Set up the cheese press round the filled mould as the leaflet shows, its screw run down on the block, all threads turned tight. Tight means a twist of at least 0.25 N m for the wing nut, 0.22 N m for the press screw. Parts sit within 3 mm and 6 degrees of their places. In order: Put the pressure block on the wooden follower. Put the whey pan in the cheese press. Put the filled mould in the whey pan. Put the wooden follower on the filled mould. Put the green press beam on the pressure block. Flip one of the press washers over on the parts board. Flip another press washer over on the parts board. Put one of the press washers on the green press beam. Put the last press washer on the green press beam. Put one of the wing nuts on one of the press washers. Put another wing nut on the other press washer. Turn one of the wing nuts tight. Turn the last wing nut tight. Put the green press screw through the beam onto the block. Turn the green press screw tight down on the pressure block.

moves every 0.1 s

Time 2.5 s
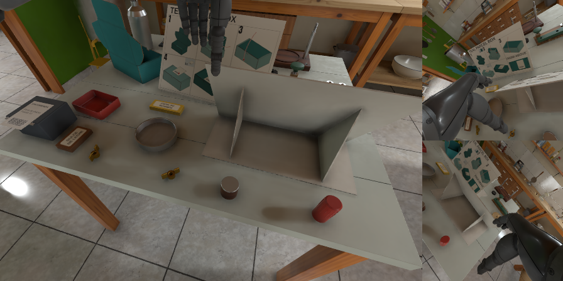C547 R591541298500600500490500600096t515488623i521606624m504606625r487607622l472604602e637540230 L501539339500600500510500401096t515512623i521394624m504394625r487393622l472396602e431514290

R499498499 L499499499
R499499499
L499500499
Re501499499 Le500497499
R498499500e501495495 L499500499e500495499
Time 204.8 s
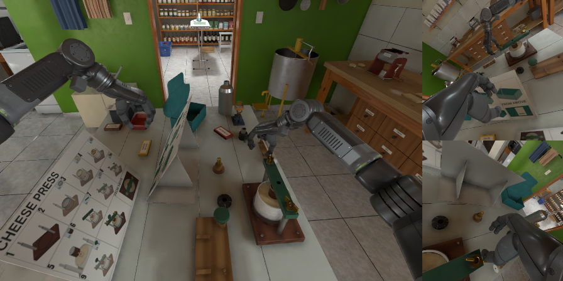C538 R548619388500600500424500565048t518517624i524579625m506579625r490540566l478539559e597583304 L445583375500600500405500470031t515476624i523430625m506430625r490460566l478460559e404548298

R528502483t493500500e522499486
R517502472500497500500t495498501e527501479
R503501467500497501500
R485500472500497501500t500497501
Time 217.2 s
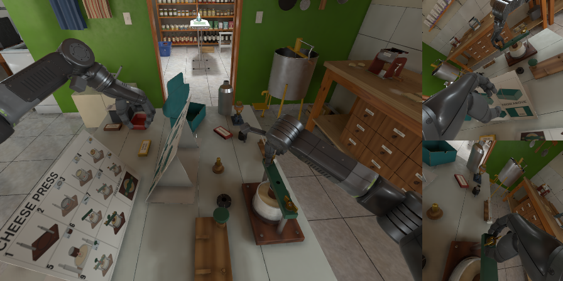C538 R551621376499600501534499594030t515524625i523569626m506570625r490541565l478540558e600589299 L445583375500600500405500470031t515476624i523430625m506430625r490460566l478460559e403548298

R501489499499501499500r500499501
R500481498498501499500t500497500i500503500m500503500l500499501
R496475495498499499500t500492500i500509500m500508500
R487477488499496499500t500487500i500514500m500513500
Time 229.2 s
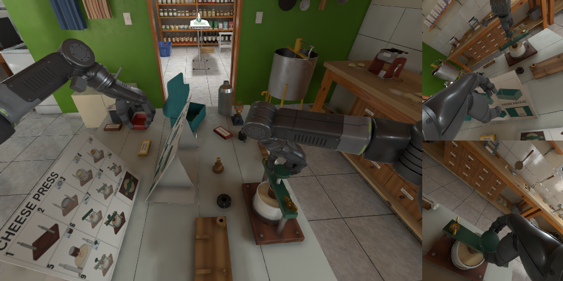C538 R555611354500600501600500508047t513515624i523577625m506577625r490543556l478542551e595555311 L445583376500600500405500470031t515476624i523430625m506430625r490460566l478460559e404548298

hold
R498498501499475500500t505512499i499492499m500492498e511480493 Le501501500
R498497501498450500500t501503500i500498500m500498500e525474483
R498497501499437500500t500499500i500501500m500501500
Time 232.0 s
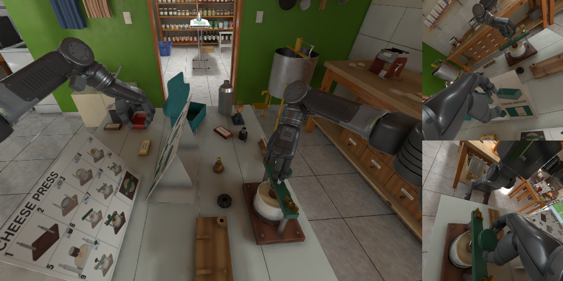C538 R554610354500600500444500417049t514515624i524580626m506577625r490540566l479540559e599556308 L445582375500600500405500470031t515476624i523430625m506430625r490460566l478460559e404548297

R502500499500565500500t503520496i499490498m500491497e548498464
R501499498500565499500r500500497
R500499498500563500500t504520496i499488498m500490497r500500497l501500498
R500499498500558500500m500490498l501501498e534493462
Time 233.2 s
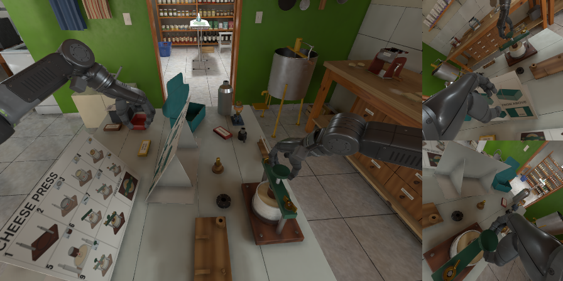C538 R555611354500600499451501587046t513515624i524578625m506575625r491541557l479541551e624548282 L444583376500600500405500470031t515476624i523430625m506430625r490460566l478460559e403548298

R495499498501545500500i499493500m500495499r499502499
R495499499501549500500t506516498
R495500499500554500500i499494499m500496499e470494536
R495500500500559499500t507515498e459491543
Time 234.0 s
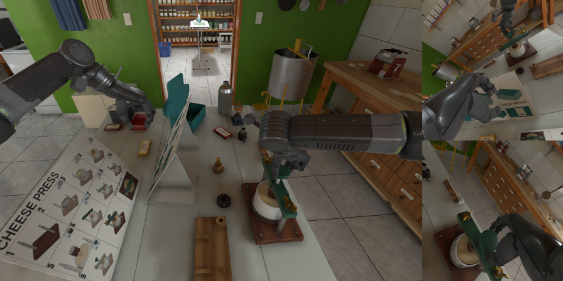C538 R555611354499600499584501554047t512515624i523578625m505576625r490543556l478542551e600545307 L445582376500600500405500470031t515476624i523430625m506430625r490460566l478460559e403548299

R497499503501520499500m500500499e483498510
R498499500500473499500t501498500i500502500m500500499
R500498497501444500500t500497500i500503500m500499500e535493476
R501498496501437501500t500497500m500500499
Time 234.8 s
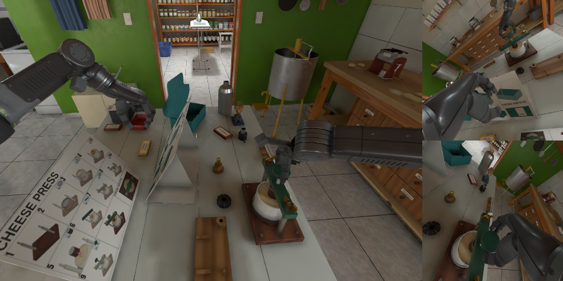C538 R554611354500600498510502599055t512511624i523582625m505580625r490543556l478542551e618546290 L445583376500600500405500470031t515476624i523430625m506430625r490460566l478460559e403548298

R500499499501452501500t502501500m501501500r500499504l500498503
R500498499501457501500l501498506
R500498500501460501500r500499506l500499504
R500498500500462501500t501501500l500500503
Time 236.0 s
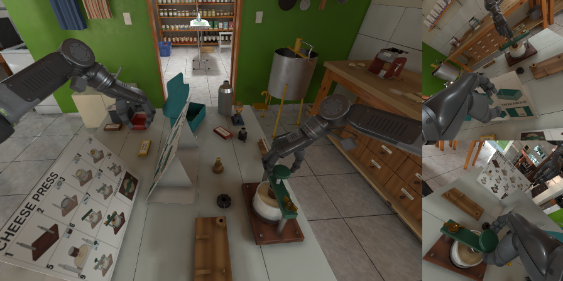C538 R554611354500600499401500485055t515512624i523582625m506581625r490541566l479540559e615556295 L445583376500600500405500470031t515476624i523430625m506430625r490460566l478460559e403548298

R498499499500435500500
R499499498500436500500t500503500i500497500m500497500e449498539
R499498498500435499500t500505500i500495500m500495500
R500498498501440499500t500505500
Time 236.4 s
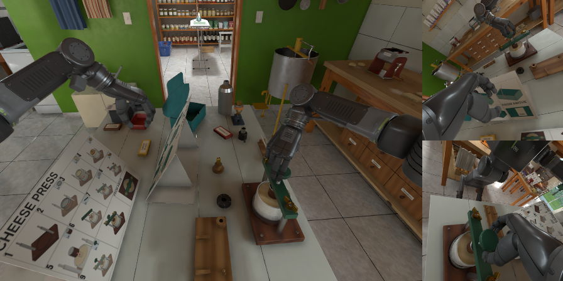C538 R554611354499600500450499413051t515514624i523581625m506579625r490541566l478539559e596556309 L445582375500600500405500470031t515476624i523430625m506430625r490460566l478460559e403547297

R500499499500461499500t500501500i500499500m500499500
R502499499500483498500t500508499i500496500m500498499r500500499l501500499
Rt501516497i500492499m500494498r500500497l501500497
Rt501519497i499489499m500491498
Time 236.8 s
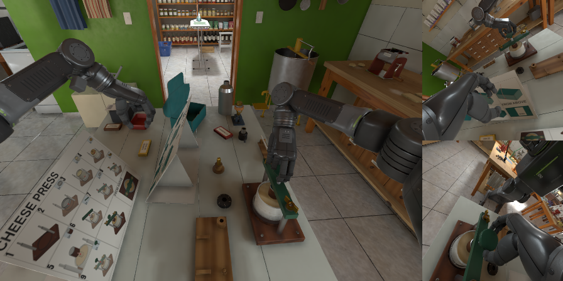C538 R554611354500600499483499401047t514517624i523580625m506578625r490541565l479539558e590556313 L445583375500600500405500470031t515476624i523430625m506430625r490460566l478460559e404548297

Rr500500497l501501497
R502499499t501508499i500495499m500496499r500500499l501500500
R503500499t500499500i501500500m500501500r500500502l500500502
R504500499501500499500t500498500i500501500r500500502l500500502
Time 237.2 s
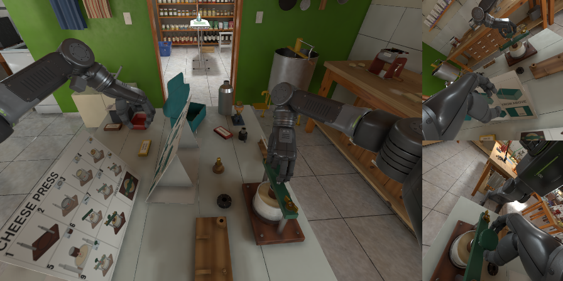C538 R554611354500600499483499401049t513516624i524581625m506579625r490540564l479539557e590556313 L445583375500600500405500470031t515476624i523430625m506430625r490460566l478460559e403548297

R505500498t501498500i500502500m500502500l500500501
Rt501498500i500502500m500502500
R502500499501501500500i500502500
Ri499500500
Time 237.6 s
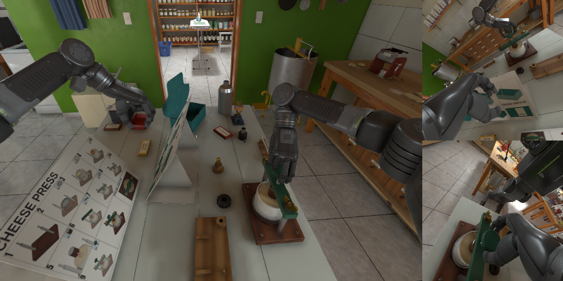C538 R555611354500600500482500402053t514514624i524583625m506582625r490540564l479539558e591556312 L445583375500600500405500470031t515476624i523430625m506430625r490460566l478460559e403548297

Ri500499500
hold
Rt501503500i501498500m501500500r500500502l500500502
R499498498t501504500i500495500
R498498498500504500500i500495500e499497501
R498498498500524501500t500499500i500499500e512498494
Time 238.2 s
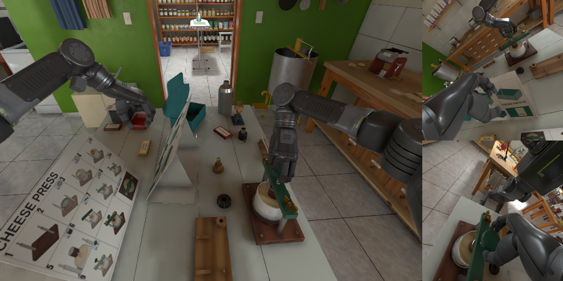C538 R555611354500600500481500402051t515515624i524580625m506582625r490540566l479539560e591555312 L445583375500600500405500470031t515476624i523430625m506430625r490460566l478460559e403548297

R498499499500547501500t500508500i499498500m500497500r500500499l500500499
R500499499500561500500t501516498i499493499m500493499r500500497l501500497
R501499498500564500500t502521496i499490499m500491498e546501468
R501499497500565501500r500500497l501501497
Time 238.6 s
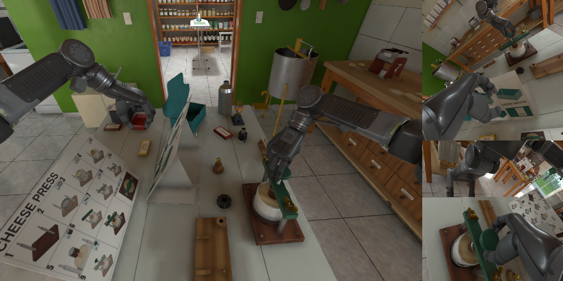C538 R555612354501600500420501441047t513517624i524580625m507579625r490540564l479539557e606556303 L445583375500600500405500470031t515476624i523430625m506430625r490460566l478460559e403548297

R500499497500564501500t505521496i499488499m499491499r500500497l501500497
R499499497500560501500l500500498e538496459
R499499498501556501500r500500497l500500498e529489465 Le502500500
R498499498501551501500m500492498l500500498
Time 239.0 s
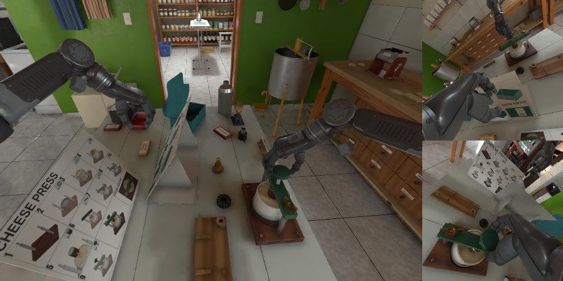C538 R555611354501600500402501520046t513517624i524579626m506578625r490540561l479539554e620554288 L445582375500600500405500470031t515476624i523430625m506430625r490460566l478460559e403547297

R498499498501544501500t505520496m500493498r500501497l500501498
R498499498500539501500t505519496i498490498r500501497l500501498
R497499498500537501500t505518497m500494499e505490491
R497499498500537500500t504517497r500501498l500501499
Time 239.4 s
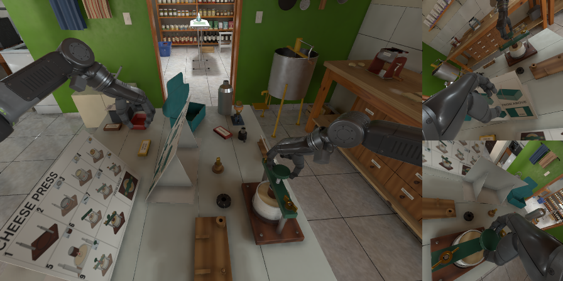C538 R555611354500600500429500570046t514517624i524579625m506578625r490541557l478541552e625550282 L445582376500600500405500470031t515476624i523430625m506430625r490460566l478460559e403547298

R497499498500538500500t504519497i499490499l500501499
R497499499501539500500e495494507
R497499499501542500500t505520497r499501499
R497499499501546500500
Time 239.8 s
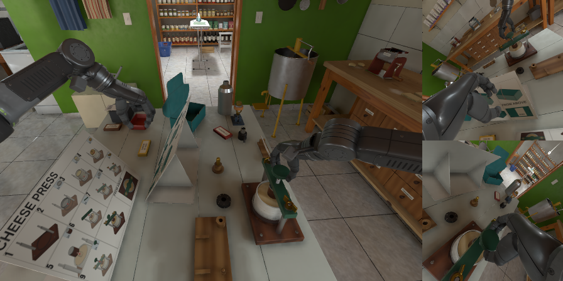C538 R555612354500600500475500597047t514517624i524579625m506578625r490542556l478541551e623548284 L445582376500600500405500470031t515476624i523430625m506430625r490460566l478460559e403547298

R497499500500550500500
R497499500500556499500t505518497r500501500e467492539
R497499501500561499500
R497499501501564499500t505517497i499491499m501495499
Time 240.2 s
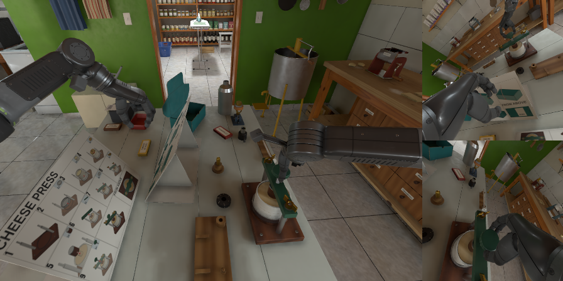C538 R555611354499600499539501592047t514517624i524579625m506578625r490543556l478542551e612546297 L445582376500600500405500470031t515476624i523430625m506430625r490460566l478460559e403547298

R498499501501565499500t503512498i499495499m500497499e453502539
R498499501500565499500t501503500i500499500m500499500e452499534
R498499501500549499500t501500500i500501500m500501500
R499499501500505499500t502499500i500502500m500502500
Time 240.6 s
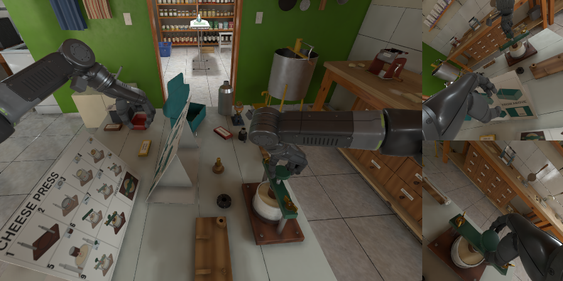C538 R555612354499600500597501523049t512515624i524579625m505579625r490543556l478542551e596546309 L445583376500600500405500470031t515476624i523430625m506430625r490460566l478460559e404547298

R500499499500463499500t502499500i500503500m500502500e521494486
R501498498500441500500t501498500i500503500m500501500
R501498497501436500500t500498500i500502500m500502500e544495465
R501499498501436500500i501500500m500501500
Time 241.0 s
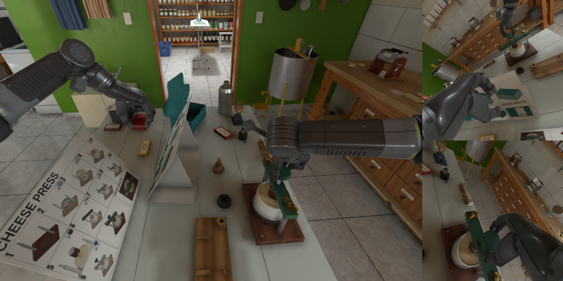C538 R554612354500600500563500578054t514513624i524582625m505581625r490543556l478542551e608544301 L445583375500600500405500470031t515476624i523430625m506430625r490460566l478460559e403547297

R500499499500437500500i500499500
R500498500500442500500t500499500r500498502l500499502e534507462
R500498500501447500500t501499500r500499503l500499503
R500499499501453501500m501500500r500498507l501497504
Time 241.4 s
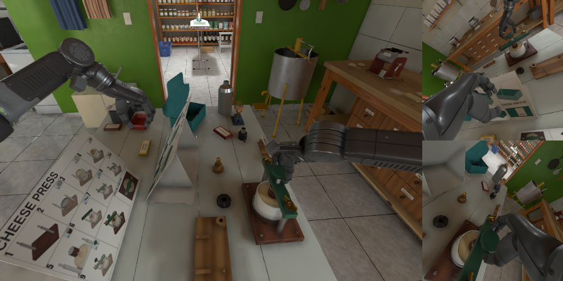C538 R554612354501600499487501599055t514512624i524582625m505582625r490542558l478541553e622547286 L445582376500600500405500470031t515476624i523430625m506430625r490460566l478460559e403547298

R500499499501459501500t501500500l501499505
R500498499501463501500r500499503e505500492
R500498500501463501500r500500502l500500503
R500498500500464500500r500500502
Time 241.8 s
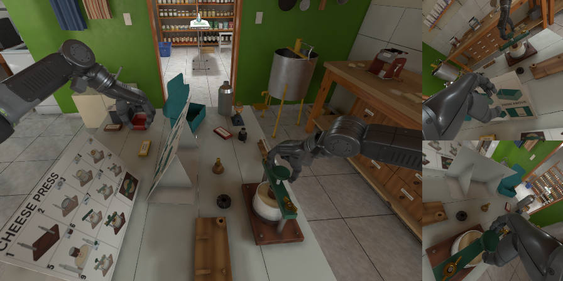C538 R554612354500600500437500577055t515511624i524582625m506582625r490541563l478539557e625548282 L445583376500600500405500470031t515476624i523430625m506430625r490460566l478460559e403548298

R500500500500464500500l500500502e497514507
R499498500501463500500r500500502e495519511
R499500499500459500500
R499498499500453500500
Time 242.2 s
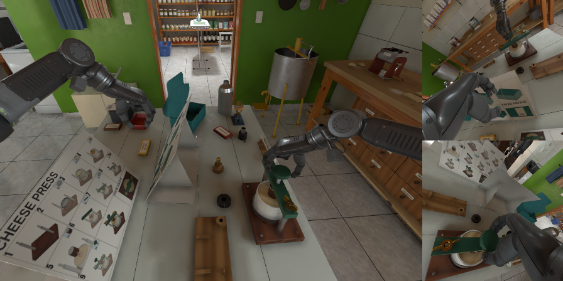C538 R555612354501600500407501536055t515511624i524582625m506582625r490541566l478539559e622553286 L445582376500600500405500470031t515476624i523430625m506430625r490460566l478460559e403547298

R499499499500447500500
R499499499500442500500
R498499499500438500500e457504543
R498499499500436500500
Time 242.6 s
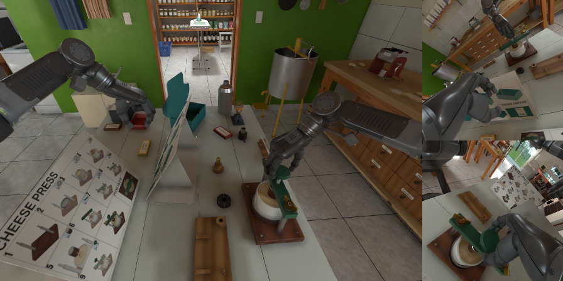C538 R554612354500600500409500459055t515511624i524582625m506582625r490541566l478539559e610557299 L445583376500600500405500470031t515476624i523430625m506430625r490460566l478460559e403547298

R499499498500436499500t500504500i500496500m500496500
R500500498501435498500t500505500i500495500m500495500e452497531
R500498498501450498500t500505500i500495500m500495500
R500498499500494498500t500502500i500499500m500499500
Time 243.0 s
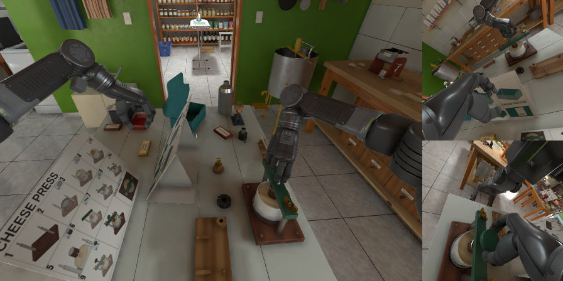C538 R554612353499600500463500407050t515514624i524579626m506579625r490541566l478539559e594556311 L445583375500600500405500470031t515476624i523430625m506430625r490460566l478460559e403547297

R501499499500538499500t500510499i500495499m500497499r500500498l501500499e523502487
R503499499500561500500t501518497i499492499m500494498r500500497l501500497
R503499498500564500500t503521497i499490499m500492498e546498467
R502499498500564500500t505521496i499488498m500491498r500500497l501500497
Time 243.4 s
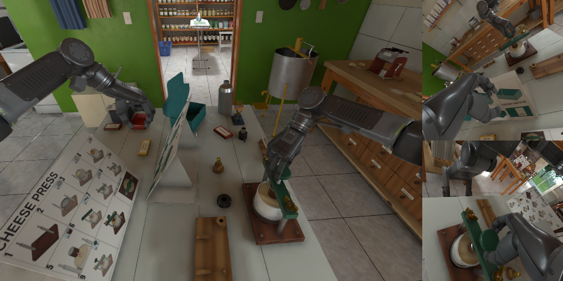C538 R554612354500600500417500444047t512516624i524578625m506577625r490541563l479539557e607556302 L445583375500600500405500470031t515476624i523430625m506430625r490460566l478460559e403547297

R501499498500563500500m500490498r500500497l501500498
R500499497500560501500t506519497l500500498e536495461
R500499497500556501500t506518497m500491498r500500497l500500498
R499499497500550501500t506518497i498489499l500500498e519487473 Le502500500
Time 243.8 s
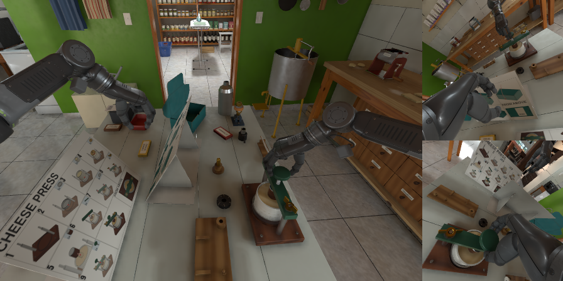C538 R555613354500600500403501523046t513516624i524578625m506577625r490540560l479539555e621555288 L445583375500600500405500470031t515476624i523430625m506430625r490460566l478460559e403548297

R499499497501544500500t506517498i498490499m500493499r500501497l500501498 Le503504503
R498499497501539500500t506516498l500501498
R498499497500537500500t505515498r500501498
R497499497500538500500i499490499r500501498l500501499
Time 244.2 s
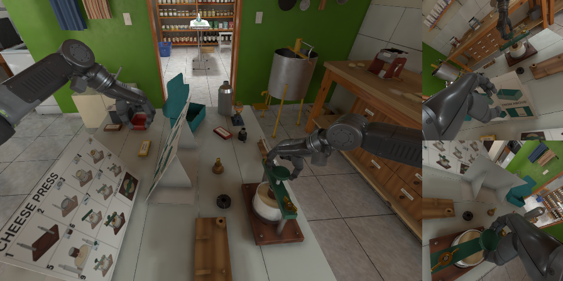C538 R555613354500600500430500572047t514516624i524578625m506577625r490541557l479540552e625550282 L445583376500600500405500470031t515476624i523430625m506430625r490460566l478460559e403548298

R497500497500538500500t504514498i499491499m500494499l500501499e497493503
R497499497501539500500r499501499
R497499498501543500500m500495499r499501499
R496499498500547500500
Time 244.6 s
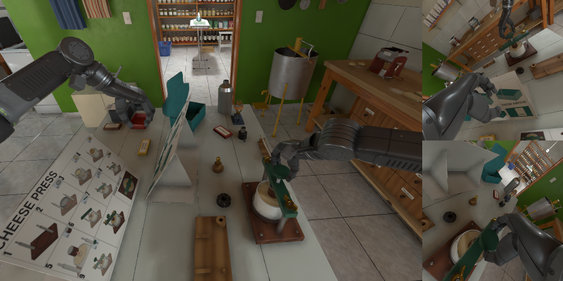C538 R555611354500600500478500598047t514516624i524578626m506577625r490542556l478541551e623547284 L445582375500600500405500470031t515476624i523430625m506430625r490460566l478460559e403548298

R496500499500552500500
R496500499500557500500e464493541
R496499500501561499500e457493544
R497499500501564499500e454497542
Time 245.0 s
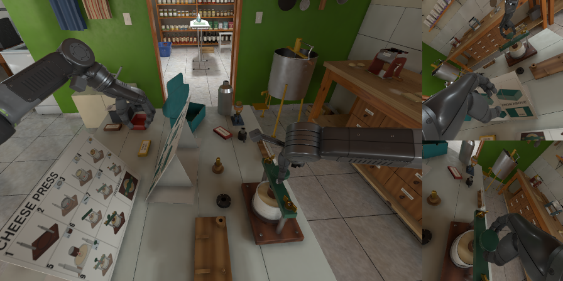C538 R555613354499600499552501585047t514515624i523578626m506576625r490543556l478541551e611546298 L445582376500600500405500470031t515476624i523430625m506430625r490460566l478460559e403548298

R497500500501565499500t503509499i500496499m500497499e452502538
R497500501500564499500t501501500i501500500m500499500e452490531
R497499501500553499500t501500500i500501500m500501500e459487523
R498498501501530499500t502499500i500502500m500501500
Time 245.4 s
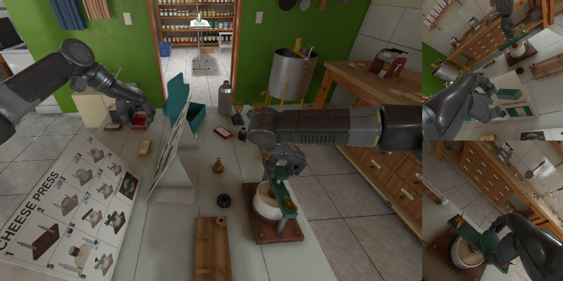C538 R555613354500600500598500517050t513514624i524579625m506578625r490543556l478541551e594544310 L445583376500600500405500470031t515476624i523430625m506430625r490460566l478460559e404548298

Rt501498500i499502500m500501500
R500499497500502500500t500497500i500503500m500501500
Rt500497500i500502500m500501500
R500499499500500500500
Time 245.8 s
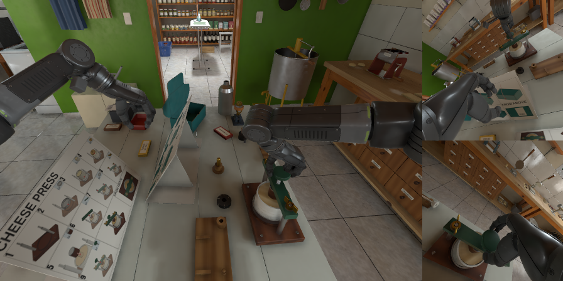C538 R554613353500600500600500508055t513511624i524582625m506581626r490543556l478541551e592544311 L445583375500600500405500470031t515476624i523430625m506430625r490460566l478460559e403548298

R500499500500497500500
R501499500500477500500t501500500m500501500r500500503l500500502e510492493
R502498500500454500500r500499504l500500503
R502498499500440500500
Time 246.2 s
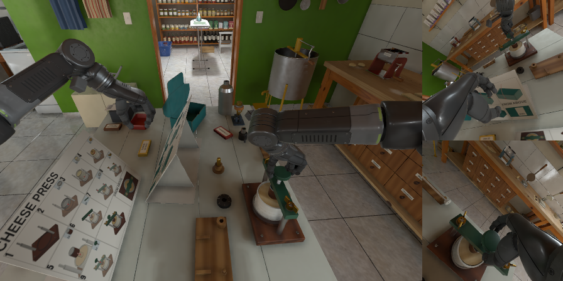C538 R555613354500600499592500538056t514511624i524582625m506582626r490542558l478541553e597541307 L445583375500600500405500470031t515476624i523430625m506430625r490460566l478460559e404548297

R501498498501438500500t501501500r500500504l501498505e544498468
R501499498501436500500r500501504
R500499499500436500500l500499502e544505459
R500499499500441500500r500500502l500500502
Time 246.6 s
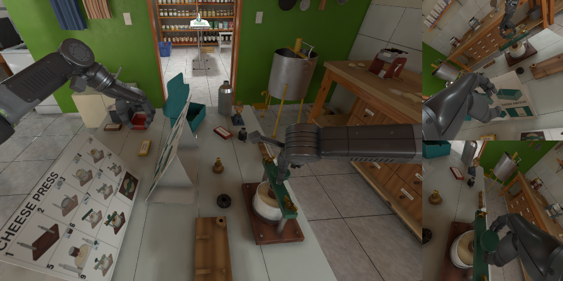C538 R555613354501600499530501595055t515511624i524582625m506582626r490542563l478540557e614542294 L445582376500600500405500470031t515476624i523430625m506430625r490460566l478460559e403548298

R500498500501446501500e527503467
R500499499501452501500r500499501l501499502
R500498500500458501500r500499501l501500501
R500498500500464501500l501500501
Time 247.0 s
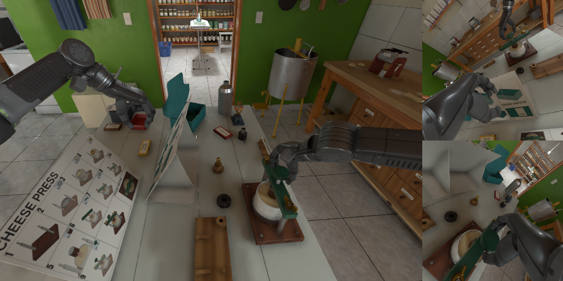C538 R555613354501600500469501595055t515511624i524582625m506582626r490542564l478539559e623543283 L445582376500600500405500470031t515476624i523430625m506430625r490460566l478460559e403548298

R500498500500466501500r500499501
R500499500500466501500e502512500
R500499500501465500500r500499501e501519503
R500499499501464500500e498524508
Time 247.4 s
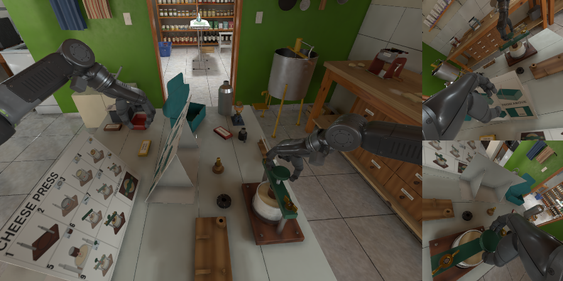C538 R555613354501600500424501565055t515512624i524582625m506582626r490540565l479539560e624547283 L445583376500600500405500470031t515476624i523430625m506430625r490460566l478460559e403548298

R499498499500463500500e495524512
R499498499500458500500
R499499499500451500500
R499498499500445500500
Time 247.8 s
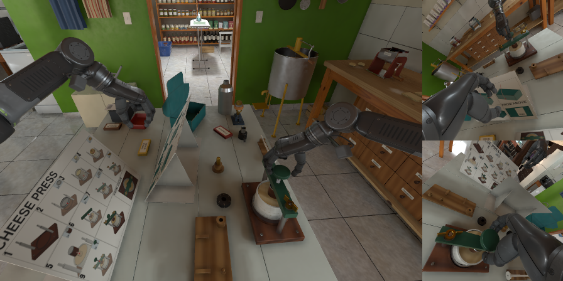C538 R555612354501600500401501512055t515512624i524582625m506582626r490540566l479539560e620554289 L445582375500600500405500470031t515476624i523430625m506430625r490460566l478460559e403548298

R499499499500440500500e462504541
R498499499500437500500
R498499499500435500500t500501500m500499500
R499500498500436499500t500505500i500495500e451500534
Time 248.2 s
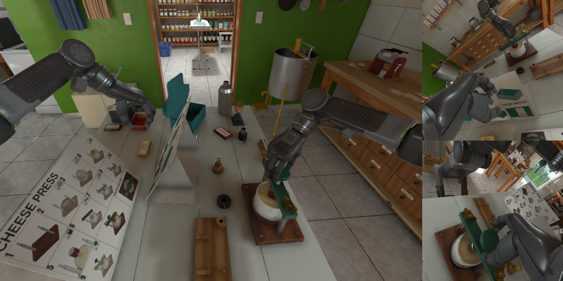C538 R555613354499600500426499433055t515512624i524582625m506582626r490540566l479539560e604557305 L445583376500600500405500470031t515476624i523430625m506430625r490460566l478460559e403548298

R500499498500437498500
R500498499501467498500t500505500i500495500
R500498499500514498500t500504500i500498500m500497500e506499496
R502499499500550499500t500512498i499495499m500493498r500501498l500500498
